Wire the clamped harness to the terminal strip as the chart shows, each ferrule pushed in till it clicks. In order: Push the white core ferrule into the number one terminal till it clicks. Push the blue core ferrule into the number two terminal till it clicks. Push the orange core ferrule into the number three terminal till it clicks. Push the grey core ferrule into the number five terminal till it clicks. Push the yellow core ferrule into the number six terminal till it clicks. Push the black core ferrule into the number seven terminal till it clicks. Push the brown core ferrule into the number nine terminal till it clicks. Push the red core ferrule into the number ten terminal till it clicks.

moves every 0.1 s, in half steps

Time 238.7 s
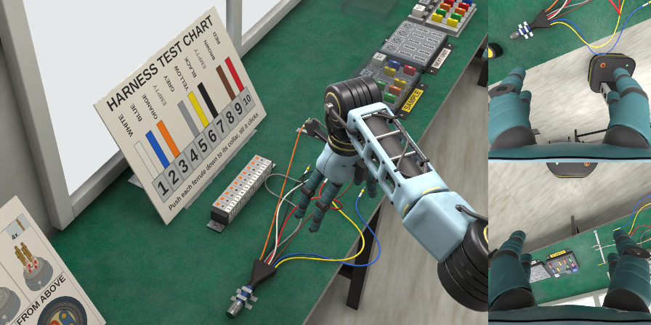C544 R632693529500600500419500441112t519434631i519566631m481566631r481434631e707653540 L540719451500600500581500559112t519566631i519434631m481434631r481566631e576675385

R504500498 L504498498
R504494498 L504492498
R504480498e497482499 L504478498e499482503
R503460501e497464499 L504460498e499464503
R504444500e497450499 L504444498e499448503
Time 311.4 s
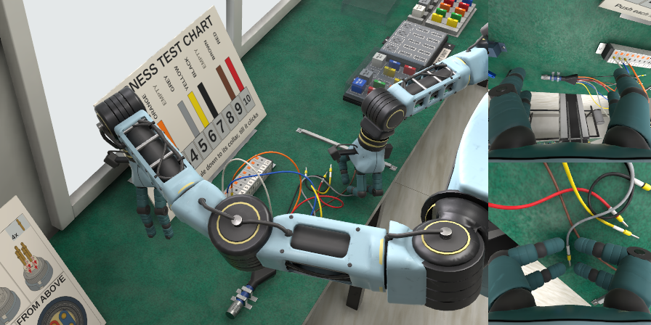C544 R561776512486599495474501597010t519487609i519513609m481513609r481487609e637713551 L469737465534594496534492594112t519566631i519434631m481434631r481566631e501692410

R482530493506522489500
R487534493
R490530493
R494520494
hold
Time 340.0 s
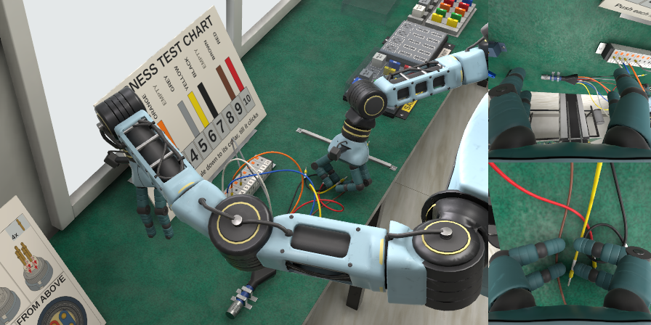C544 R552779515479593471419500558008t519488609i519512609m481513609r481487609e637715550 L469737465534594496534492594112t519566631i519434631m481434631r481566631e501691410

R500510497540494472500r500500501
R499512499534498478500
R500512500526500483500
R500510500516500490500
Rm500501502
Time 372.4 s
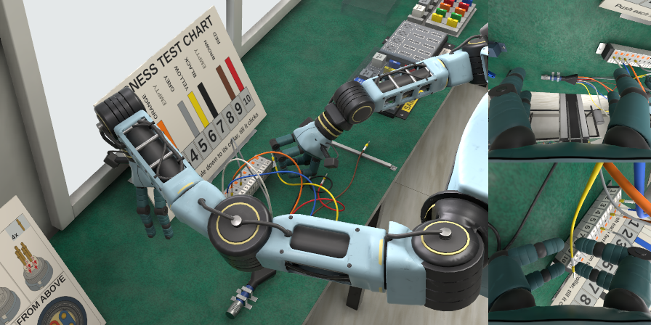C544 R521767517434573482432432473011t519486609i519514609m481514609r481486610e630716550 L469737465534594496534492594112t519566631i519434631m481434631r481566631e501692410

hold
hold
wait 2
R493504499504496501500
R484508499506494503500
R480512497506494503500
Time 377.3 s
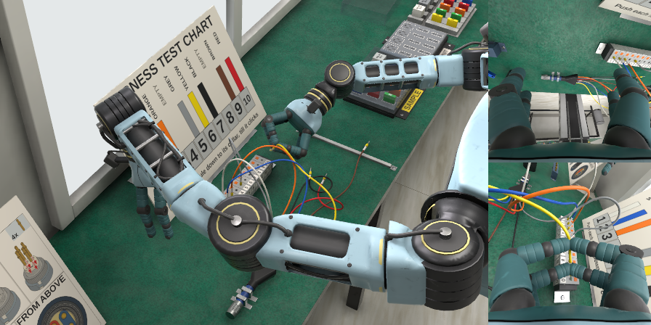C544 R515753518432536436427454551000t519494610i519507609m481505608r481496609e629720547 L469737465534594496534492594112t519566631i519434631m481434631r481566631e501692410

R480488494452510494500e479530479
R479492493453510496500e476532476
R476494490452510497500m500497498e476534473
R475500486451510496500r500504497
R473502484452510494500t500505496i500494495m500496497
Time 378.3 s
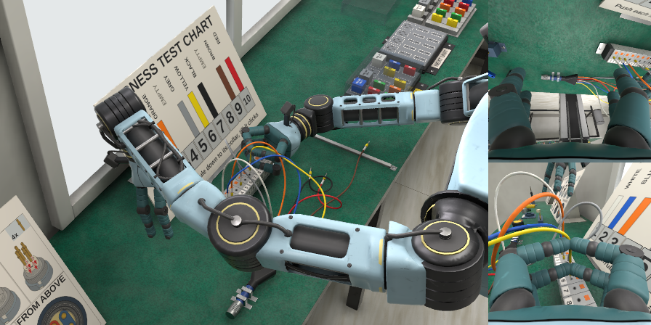C544 R502754511425501433433498575000t519494610i519507610m481505608r481496609e617733535 L469737465534594496534492594112t519566631i519434631m481434631r481566631e501692410

R485508484i500490492m500492494r500508493
Rt500507495
R500500497500502500500t500507494i500489491m500491493r500509492
Rt500508494r500510492
Ri500488490m500490492r500510491
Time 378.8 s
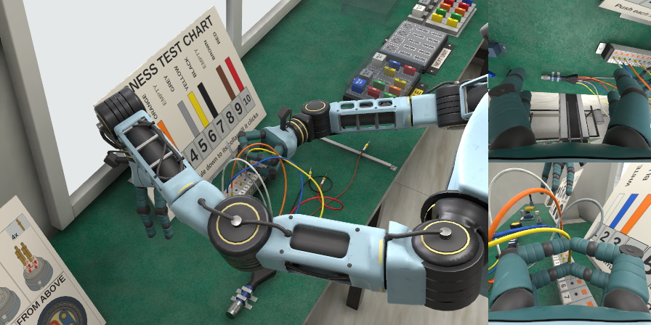C544 R501755510425500434434499575000t519494609i519507609m481505608r481496609e615734533 L469737465534594496534492594112t519566631i519434631m481434631r481566631e501692410

Rr500511491
R500502500t500509493i500487489m500489491r500511490
R500506503r500512490
R500508503t500509492i500486488m500488489r500512489
R500508503r500513488
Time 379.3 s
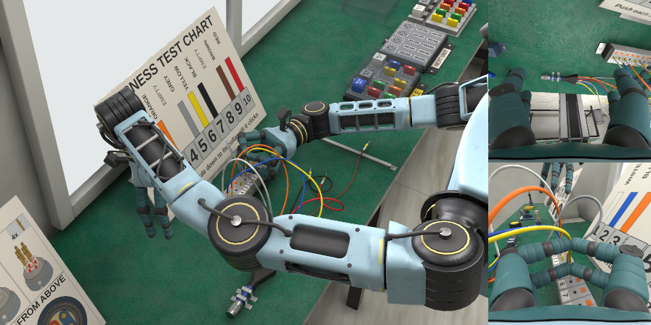C544 R501756511425500434434499575000t519495609i519507609m481505609r481496609e615734532 L469737465534594496534492594112t519566631i519434631m481434631r481566631e501692410

R500510500t500510492i500485487m500487488
R501510499r500514487e490506487
R501508499t500510491i500484486m500486487e492508486
Rr500515486
Rt500511491i500483485m500485486
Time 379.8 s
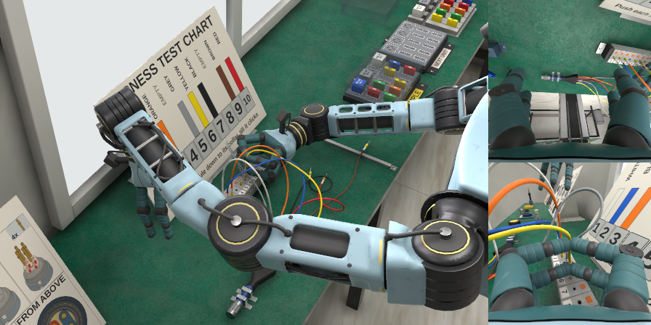C544 R501758511425500434434499575000t519495609i519506609m481505609r481496609e614735531 L469737465534594496534492594112t519566631i519434631m481434631r481566631e501692410

R501500499t500511490i500483484m500485485r500516485
Rm500484485r500516484
Rt500512489i500482483m500484484
R501500499m500483483r500517483
R500506500i500481482r500517482
R501514501i500481481m500482482
R501520501499498499500t500513488r500518481
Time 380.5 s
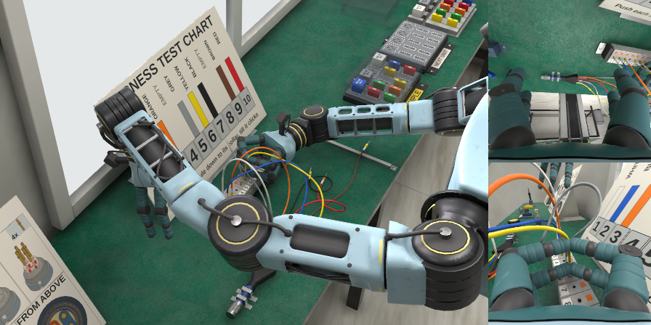C544 R501759511425500434434500575000t519495609i519506609m481505609r481496609e613736530 L469737465534594496534492594112t519566631i519434631m481434631r481566631e501692410

R501524501i500481481m500482481
Rt500514487i500480479m500481480r500519479
R501520499
Ri500479478m500481479
Rt500514486i500479477m500480478r500520478
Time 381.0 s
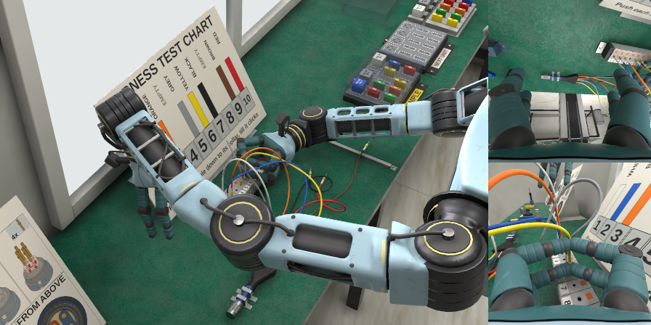C544 R500760511425500434434500575000t519495609i519506609m481505609r481496609e612736529 L469737465534594496534492594112t519566631i519434631m481434631r481566631e501691410

R503518500t500515486r500520477
Ri500479476m500480477
R501520501t500515485i500478475m500479476r500521476
Rr500521475
R501522501t500516484i500478474m500479475
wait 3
R501516501
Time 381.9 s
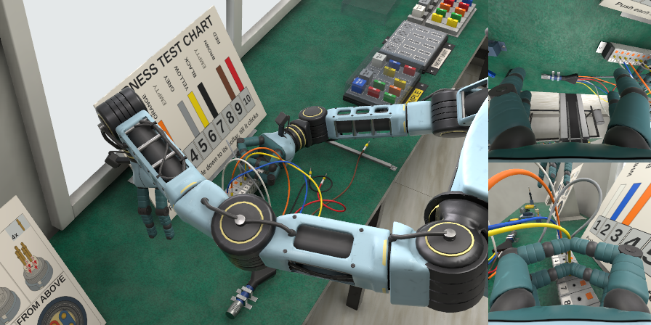C544 R500760511425500434434500575000t519495609i519506609m481505609r481496609e611736529 L470737465534594496534492594112t519566631i519434631m481434631r481566631e501691411

R501510501
R501502501
R503498500
R503496500
hold
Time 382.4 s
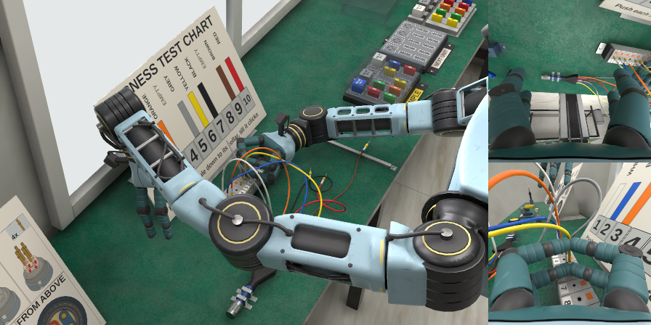C544 R500760511425500434434500575000t519495609i519506609m481505609r481496609e612736530 L469737465534594496534492594112t519566631i519434631m481434631r481566631e501691410

hold
hold
R503498500t500515485
Rt500508490i500485483m500486484r500514484
Rt500493498i500503496m500504496r500496496
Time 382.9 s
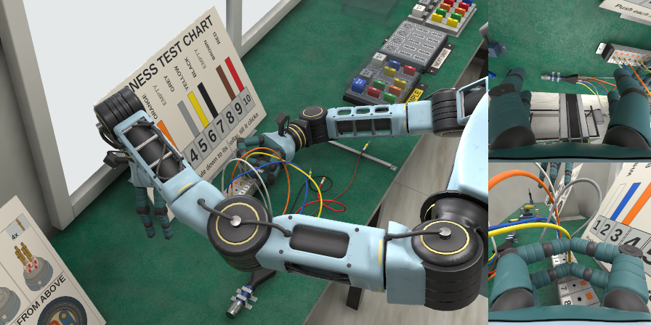C544 R500760511425500434434500575000t519494608i519506609m481505609r481496609e613736529 L469737465534594496534492594112t519566631i519434631m481434631r481566631e501692410

Rt500483501i500518501m500518501r500481501
R504498504t500482503i500521502m500521502r500478502
R507500504t500482502r500482502
R508500509t500493501i500507501m500508501r500492501
R513498513t500499500i500502500r500498500
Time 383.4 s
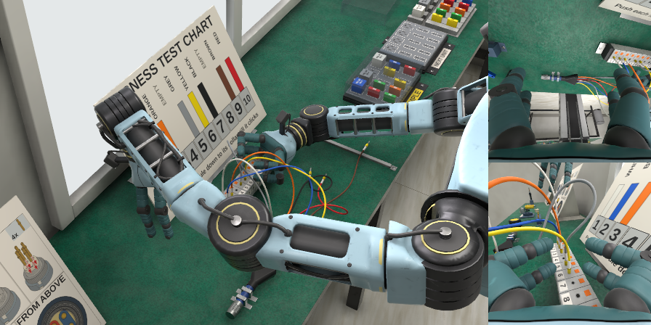C544 R501760512425500434434500575034t519475610i519525610m481525610r481475610e613736530 L469737465534594496534492594112t519566631i519434631m481434631r481566631e501692410

R517496520
R520494523
R524492527
R525492531
R534490540
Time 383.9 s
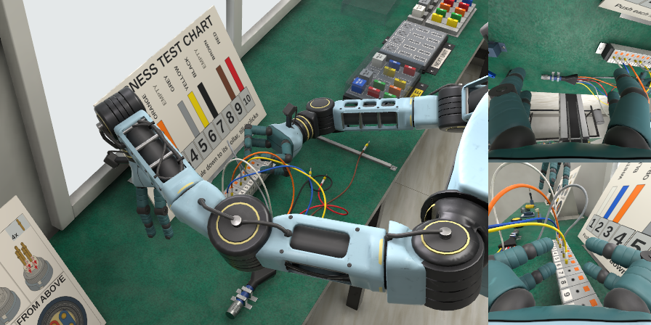C544 R505759517425500434434500575035t519475610i519525610m481525610r481475610e616735532 L469737465534594496534492594112t519566631i519434631m481434631r481566631e501692410

R539490548
R552488558506498497500e531478531
R559488560511494494500e534470540
R558490547521488490500
R551492528530482485500
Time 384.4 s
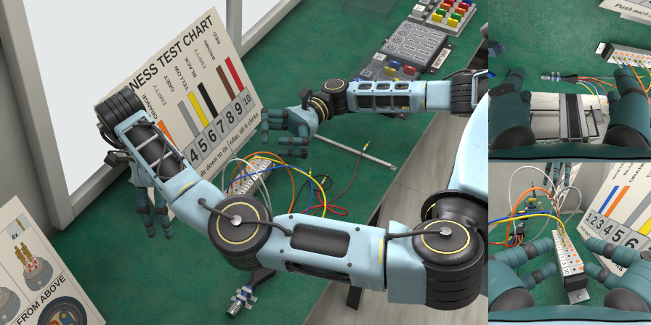C544 R516757528428508431431497572035t519475610i519525610m481525610r481475610e623731538 L469737465534594496534492594112t519566631i519434631m481434631r481566631e501692410

R544494513535478482500
R541498502538476479500
R538500499540476478500
R537502497540474478500
R534504497540474478500
